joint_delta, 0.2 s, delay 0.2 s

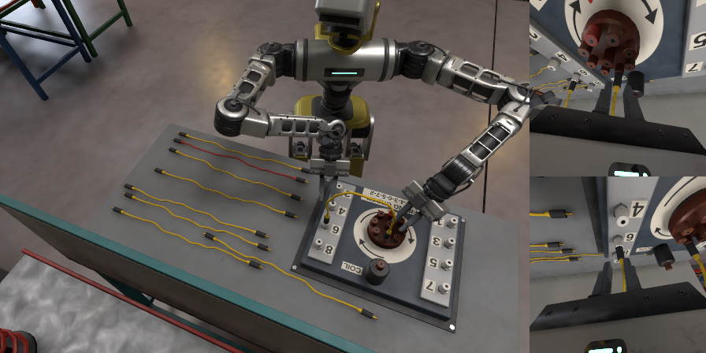R joints 96 21 -106 124 51 -87 112, 420 -42 164, 61 -3 -79, 7 100 2, 21. L joints 90 57 -100 103 99 -46 -17, 500 159 163, 29 -51 -81, 86 52 -2, 21. Torso joints 446. Base. Camera 985 -142 1033, -59 -9 -80, -7 100 -5

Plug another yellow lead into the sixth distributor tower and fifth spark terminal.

R528692581567751525326500 L543551522569508448535500 T501 B500500500
